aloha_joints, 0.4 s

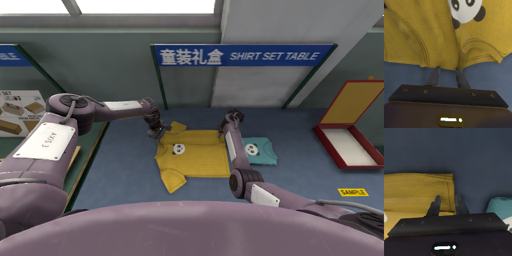R joints 27 -9 6 60 38 -85 -39, 567 -199 25, 0 14 -99, 0 -99 -14, 36. L joints 81 22 -125 60 -52 10 23, 558 207 28, 0 0 -100, -93 38 0, 38. Torso joints 859. Base. Head 0 54. Camera 130 1 740, 58 0 -82, 0 -100 0
[1.408, 0.380, -2.176, 1.054, -0.906, 0.168, 0.396, 0.34, 0.467, -0.155, 0.111, 1.053, 0.658, -1.491, -0.688, 0.33, 0.859, 0.000, 0.000, 0.000, 0.001, 0.949]

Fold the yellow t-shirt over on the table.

[1.389, 0.368, -2.161, 1.033, -0.911, 0.161, 0.438, 0.34, 0.473, -0.159, 0.134, 1.025, 0.640, -1.464, -0.689, 0.33, 0.859, 0.000, 0.000, 0.000, 0.001, 0.949]
